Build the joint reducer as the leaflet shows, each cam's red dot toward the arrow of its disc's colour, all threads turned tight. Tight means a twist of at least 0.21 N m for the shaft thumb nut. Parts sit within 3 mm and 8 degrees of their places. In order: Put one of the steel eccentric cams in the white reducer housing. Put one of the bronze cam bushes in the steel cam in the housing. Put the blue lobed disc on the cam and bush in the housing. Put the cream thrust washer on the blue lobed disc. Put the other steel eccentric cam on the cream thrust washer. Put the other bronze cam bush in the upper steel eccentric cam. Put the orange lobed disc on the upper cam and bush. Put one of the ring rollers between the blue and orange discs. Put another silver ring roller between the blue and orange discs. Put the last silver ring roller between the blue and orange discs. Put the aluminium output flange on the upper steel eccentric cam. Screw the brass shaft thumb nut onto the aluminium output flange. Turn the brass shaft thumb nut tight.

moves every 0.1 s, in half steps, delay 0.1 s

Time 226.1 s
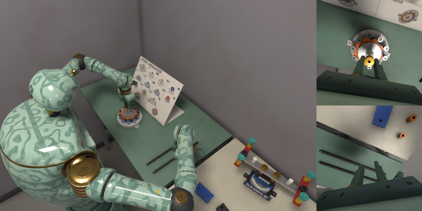C545 R526725377500600500470500405030e515664306 L451726469499600500566500425026e386659498

hold
hold
hold
L499500498500498500500
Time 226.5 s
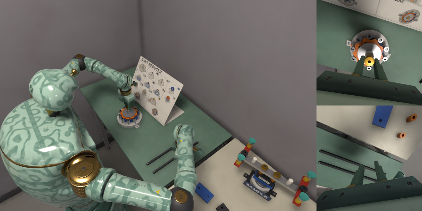C545 R526725377500600500470500405030e515664306 L451726469500600500566500425026e386660498

hold
hold
hold
L500502500
L500506500
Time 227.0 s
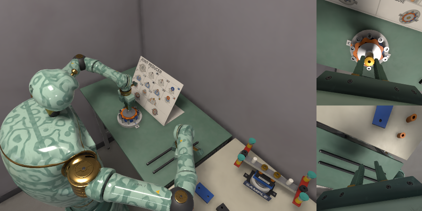C545 R526725378500600500470500405030e515664306 L451727469500600500567500426026e386660498

L499508498
L499510498
L497510499
L498508501
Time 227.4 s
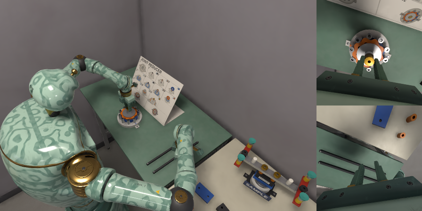C545 R526725378500600500470500405030e515664306 L451729469499600500567500426026e386661498

L500508500
L500506500
hold
hold
L500502500500546500500
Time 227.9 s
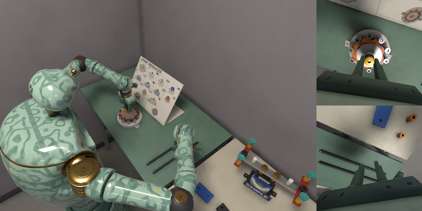C545 R526725377500600500470500405030e515664306 L451730469499600500567500426026e386662498

L500502500500592500500
L500502500500612500500
L500502500500614500500
L499502498500612500500
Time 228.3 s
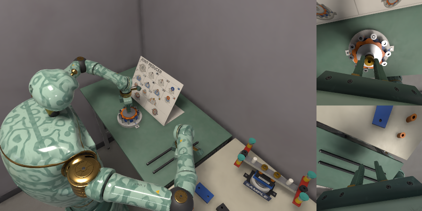C545 R526725378500600500470500405030e515664306 L451730469499600500519500402026e386664498

L499502498500610500500
L499502498500612500500
L499502498500614500500
L499502498498614501500
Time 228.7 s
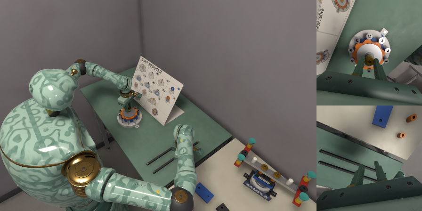C545 R526725378500600500470500405030e515664306 L451730469500600500441500419026e385668498

L499502498498612501500
L499502498500612500500
L499502498500612500500
L499502498501612502500
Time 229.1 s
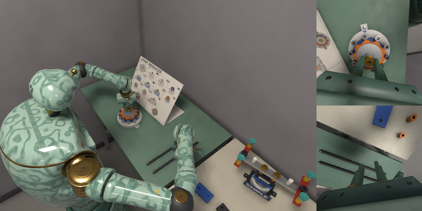C545 R526725378500600500470500405030e515664306 L451730469500600500400500490026e384672497

L499502498501612502500
L499502498498614501500
L499502498498612501500
L499502498500612500500
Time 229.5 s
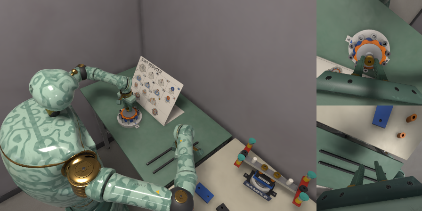C545 R526725378500600500470500405030e515664306 L451730469500600500426500567026e384676496

L499502498500612500500
L497502499500612500500
L497502499500612500500
L497502499501612502500
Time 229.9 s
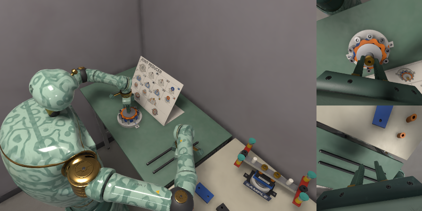C545 R526725377500600500470500405030e515664306 L451730469500600500500500600026e384680495

L497502499499606503500
L497500499498566501500
L497500499500526500500
hold
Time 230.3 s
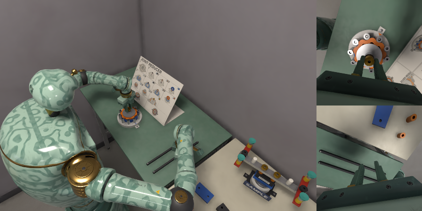C545 R526725377500600500470500405030e515664306 L451730469500600500563500577026e384684494

hold
L497502499500500500511
hold
hold
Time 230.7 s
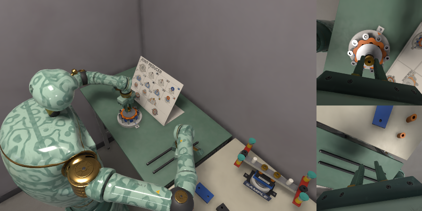C545 R526725377500600500470500405030e515664306 L451730469500600500565500576028e384684494

L500498500
L500498500500478500500
L500498500500436500500
L500498500500406500500
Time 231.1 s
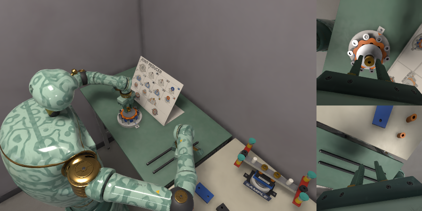C545 R526725378500600500470500405030e515664306 L451731469500600500560500580037e384684494

L499498498500398500500
L499500498502396499500
L500500500502394499500
L500498500500396500500
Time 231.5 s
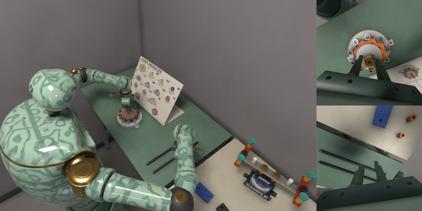C545 R526725378500600500470500405030e515664306 L451731469500600500490500599037e384679496

L498498501500396500500
L498498501500394500500
L499498498502396499500
L499500498502398499500
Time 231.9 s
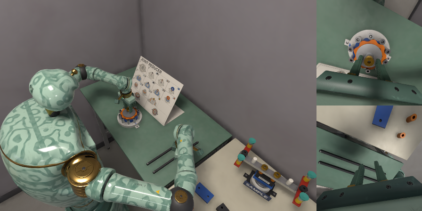C545 R526725378500600500470500405030e515664306 L451731469499600500422500563037e384675497

L499500498500398500500
L500498500499396498500
L500498500500394500500
L499498498500396500500
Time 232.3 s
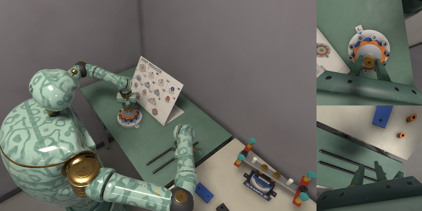C545 R526725378500600500470500405030e515664306 L451731469500600500401500490037e384671497

L499498498500396500500
L499500498500396500500
L500500500500396500500
L500498500502396499500
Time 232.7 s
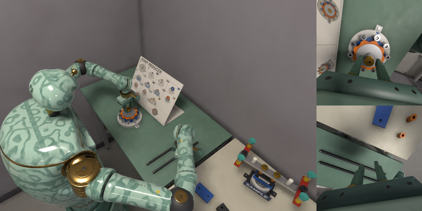C545 R526725378500600500470500405030e515664306 L451731469500600500437500422037e385667498

L499498498500396500500
L497498499500396500500
L498500501500394500500
L500498500500396500500
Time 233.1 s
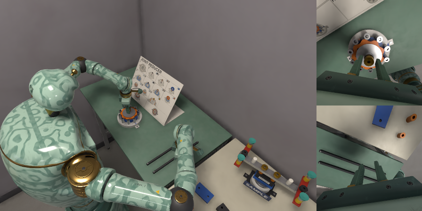C545 R526725377500600500470500405030e515664306 L451731469499600500510500400037e386663498

L500498500500396500500e504490500
L499500498502396499500
L500500500502396499500
L500498500499396498500
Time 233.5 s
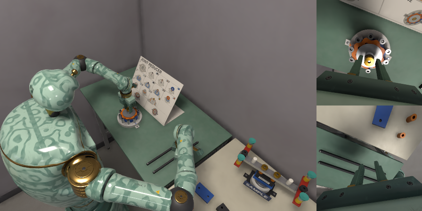C545 R526725378500600500470500405030e515664306 L451731469499600500577501437037e387660498

L499498498499394498500
L497498499500418500500
L500498500500460500500
hold
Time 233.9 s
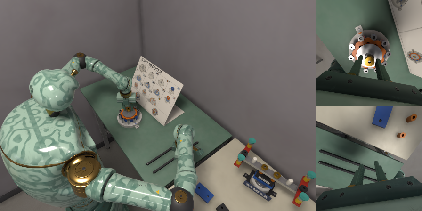C545 R526725378500600500470500405030e515664306 L451731469500600500600500504037e387656498

hold
hold
L497500499500500500463
hold
hold
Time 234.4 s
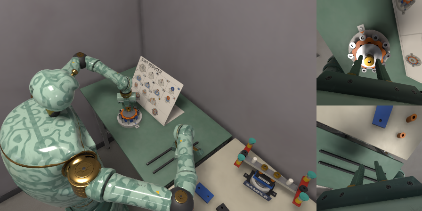C545 R526725378500600500470500405030e515664306 L451731469500600499600500508037e387656497

hold
L499500498500526500500
L499500498500568500500
L499500498500598500500
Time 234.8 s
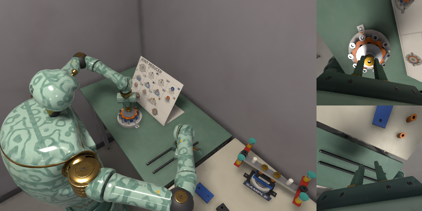C545 R526725378500600500470500405030e515664306 L451731469500600500600500501026e387657498

L499500498500606500500
L499500498500608500500
L499500498500608500500
L499500498500606500500
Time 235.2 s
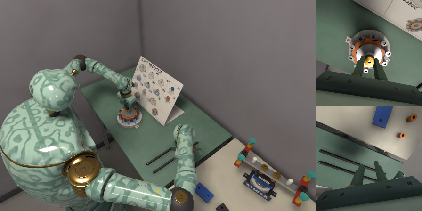C545 R526725378500600500470500405030e515664306 L451731469500600500572500431026e386661498

L499500498500608500500
L499500498500608500500
L499500498500608500500
L499500498500610500500
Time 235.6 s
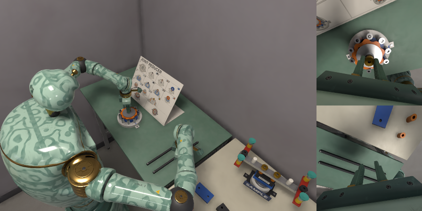C545 R526725378500600500470500405030e515664306 L451731469500600500501500400026e385665498

L499500498501608502500
L499500498501608502500
L499500498498606501500
L499500498498608501500
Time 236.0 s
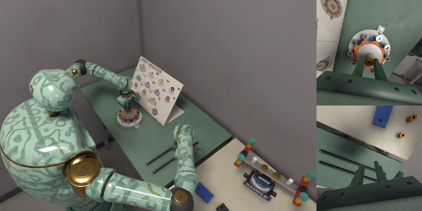C545 R526725378500600500470500405030e515664306 L451731469500600500428500431026e385668498

L499500498500608500500
L499500498500610500500
L499500498500608500500
L499500498500606500500
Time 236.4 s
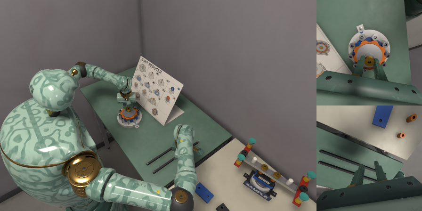C545 R526725378500600500470500405030e515664306 L451731469500600500400500505026e384672497

L499500498501608502500
L499500498501608502500
L499500498498608501500
L499500498498608501500
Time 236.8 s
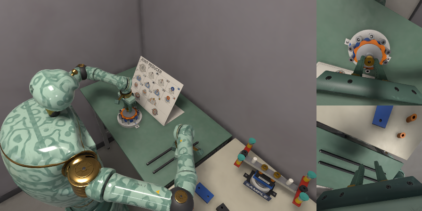C545 R526725378500600500470500405030e515664306 L451731469500600500434500576026e384676496

L499500498500608500500
L499500498500608500500
L499500498500608500500
L499500498500608500500e499528491
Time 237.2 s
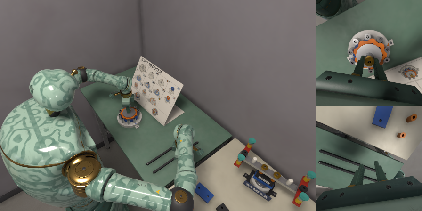C545 R526725378500600500470500405030e515664306 L451731469500600500509500600026e384680495

L499500498498608501500
L499500498498586501500
L499500498500542500500
L497500499500510500500
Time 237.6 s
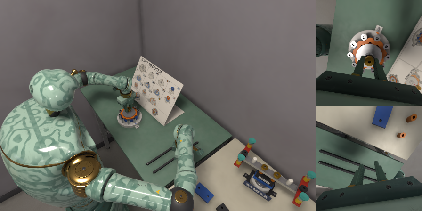C545 R526725378500600500470500405030e515664306 L451731469500600500574500567026e384685494

hold
hold
L499500498500500500511
hold
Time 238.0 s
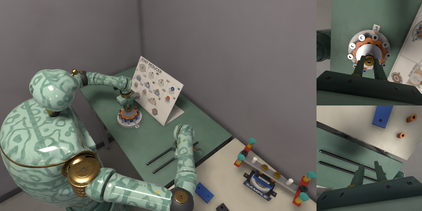C545 R526725377500600500470500405030e515664306 L451731469500600500578500563026e384685494

hold
hold
L498498501500476500500
L498498501500434500500
L500500500500404500500
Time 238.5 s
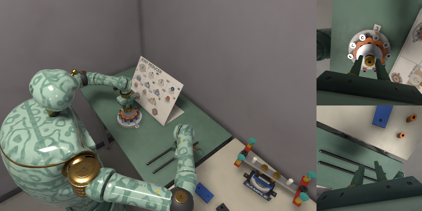C545 R526725378500600500470500405030e515664306 L451731469500600500573500568037e384685494

L500500500500396500500
L500498500502396499500
L499498498502396499500
L499500498500396500500
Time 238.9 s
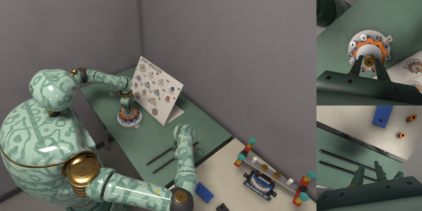C545 R526725378500600500470500405030e515664306 L451731469499600500508500600037e384680495

L498498501500396500500
L498498501502396499500
L499500498502396499500
L499498498499396498500
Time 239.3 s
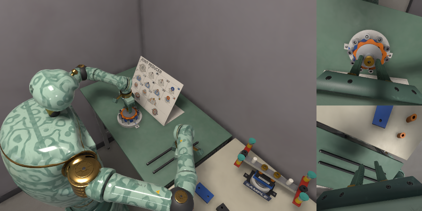C545 R526725378500600500470500405030e515664306 L451731469499600500435499576037e384676496

L500498500499396498500
L500500500500398500500
L500498500500394500500
L499498498500396500500
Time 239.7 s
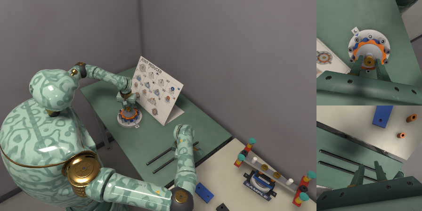C545 R526725378500600500470500405030e515664306 L451731469500600500400500507037e384672497

L499498498500396500500
L499498498500396500500
L499500498500396500500
L500500500500394500500
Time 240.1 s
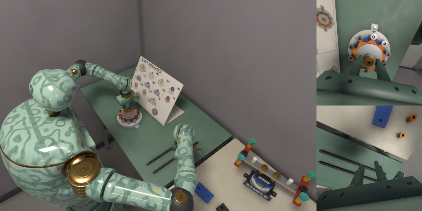C545 R526725378500600500470500405030e515664306 L451731469500600500424500435037e385668498

L500498500500396500500
L499498498500398500500
L499498498500396500500
L498500501500394500500
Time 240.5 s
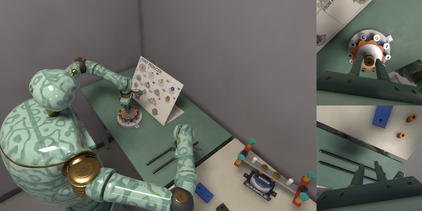C545 R526725378500600500470500405030e515664306 L451731469500600500492500400037e386664498

L498500501500394500500
L500498500502396499500
L499498498502396499500
L499498498500396500500
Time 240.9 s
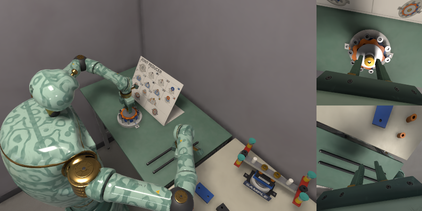C545 R526725378500600500470500405030e515664306 L451731469500600500565500424037e387660498

L500498500499396498500
L500498500499420498500
L499500498500462500500
L499500498500490500500
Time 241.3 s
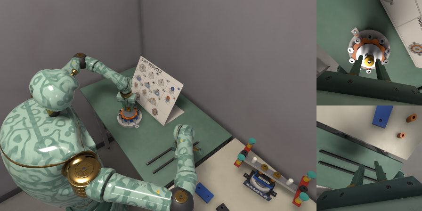C545 R526725378500600500470500405030e515664306 L451731469500600500599500486037e387657498

hold
hold
L498500501500500500463
hold
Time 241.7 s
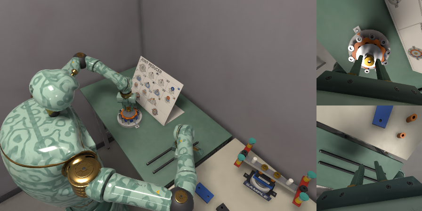C545 R526725378500600500470500405030e515664306 L451731469500600500600500490037e387657497

hold
hold
L499498498500524500500
L499498498500566500500
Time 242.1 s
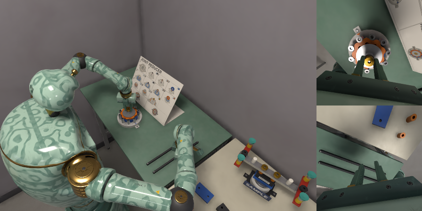C545 R526725377500600500470500405030e515664306 L451731469500600500600500491026e387657498

L499498498500596500500
L499498498500604500500
L500500500500604500500
L500500500500604500500
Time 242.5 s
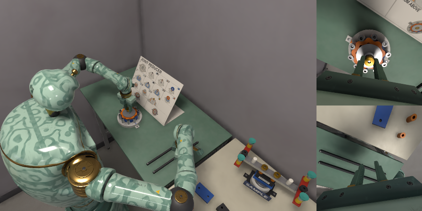C545 R526725378500600500470500405030e515664306 L451731469500600500576500435025e386660498

L499500498500604500500
L499500498500606500500
L499500498501604502500
L499500498501604502500
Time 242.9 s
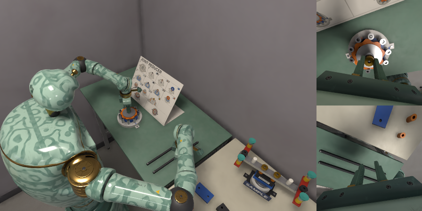C545 R526725378500600500470500405030e515664306 L451731469500600500507500400025e386664498

L499500498500606500500
L499500498500604500500e496526498
L499500498500604500500
L499500498500604500500
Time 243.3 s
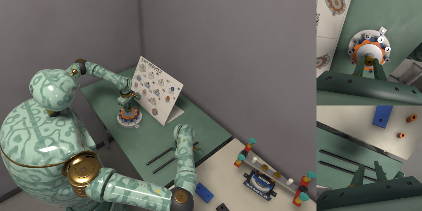C545 R526725378500600500470500405030e515664306 L451731469500600500435500424025e385668498

L499500498499604503500
L499500498499604503500
L499500498500604500500
L499500498500604500500
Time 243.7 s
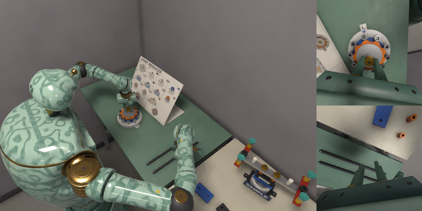C545 R526725378500600500470500405030e515664306 L451731469500600500400500492025e384672497

L499500498498604501500
L499500498499604503500
L499500498501606502500
L499500498500604500500
